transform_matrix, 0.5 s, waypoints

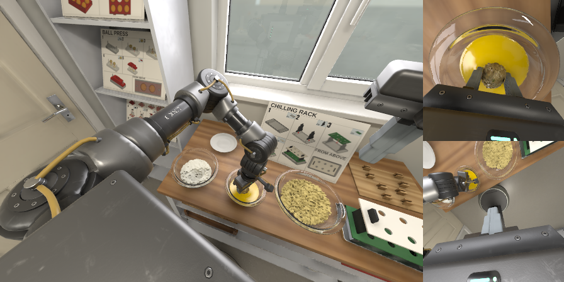R 377 -83 471, 0 0 -100, 0 -100 0, 0. L 440 91 31, 0 2 -100, -93 36 0, 43. Base. Head 34 46. Camera 117 45 644, 58 39 -72, 57 -83 0
right matrix: 1.000 -0.004 -0.002 0.377 -0.004 -1.000 0.001 -0.083 -0.002 -0.001 -1.000 0.471; gripper: 0.000
left matrix: -0.360 -0.933 0.004 0.440 -0.933 0.360 0.021 0.091 -0.021 0.004 -1.000 0.031; gripper: 0.043
base: 0.000 0.000 0.000
head: 0.601 0.798

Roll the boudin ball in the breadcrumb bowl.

right matrix: 1.000 -0.003 -0.002 0.377 -0.003 -1.000 0.001 -0.083 -0.002 -0.001 -1.000 0.470
left matrix: -0.343 -0.933 0.106 0.442 -0.888 0.359 0.286 0.093 -0.305 0.004 -0.952 0.031
head: 0.599 0.796
